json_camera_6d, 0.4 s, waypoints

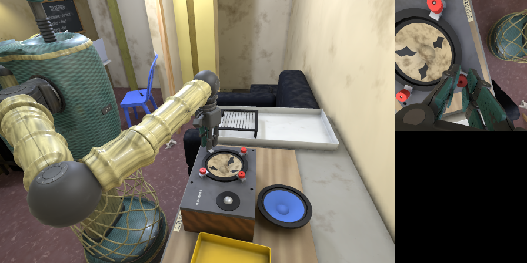R 44 40 836, 7 83 56, -67 -37 64, 15. Base. Camera 1551, -8 -83 -56
{"arm": {"position": [0.044, 0.040, 0.836], "rotation": [-0.739, 0.420, -0.527, -0.670, -0.371, 0.643], "gripper": 0.015}, "base": [0.000, 0.000, 0.000]}

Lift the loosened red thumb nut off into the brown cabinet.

{"arm": {"position": [0.032, 0.068, 0.767], "rotation": [-0.997, 0.062, 0.048, 0.005, -0.557, 0.830], "gripper": 0.000}, "base": [0.000, 0.000, 0.000]}
